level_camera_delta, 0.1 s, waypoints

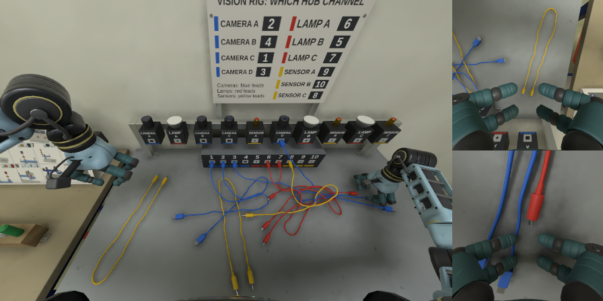R 576 579 295, 0 100 -1, -19 1 98, 25, tips 19 -21 109, 19 20 109, -19 21 109, -19 -22 110. L -287 339 214, 0 100 -1, -100 0 0, 25, tips 19 21 109, 19 -21 109, -19 -21 109, -19 21 109. Base. Head 0 47. Camera 575, 0 73 68, 100 0 0

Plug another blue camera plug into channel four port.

R510460495501496500501t500500500i500501499m500501500r500502499 L500500500500500500499t500500500i500500500m500500500r500500499 B500500500 E501500
